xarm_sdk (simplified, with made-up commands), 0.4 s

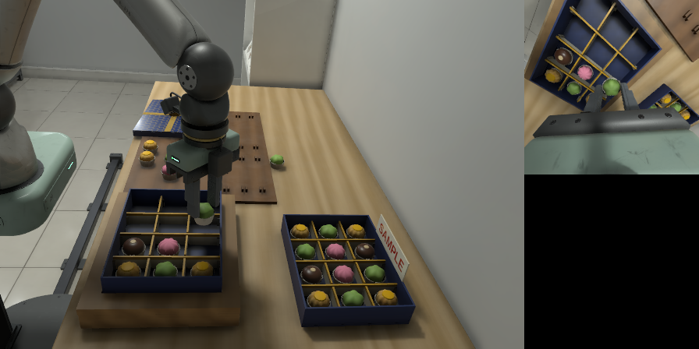R 476 -236 120, 0 0 -100, 70 71 0, 34. Base. Camera 491 -796 528, 12 84 -52, 99 -8 8
arm.set_servo_cartesian([476.0, -236.5, 120.3, 179.9, -0.3, 135.3])
arm.set_gripper_position(259)
base.move(0.0, 0.0, 0.0)

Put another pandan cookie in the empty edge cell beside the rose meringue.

arm.set_servo_cartesian([476.7, -267.0, 88.1, 180.0, -0.1, 135.3])
arm.set_gripper_position(242)
base.move(0.0, 0.1, 0.0)
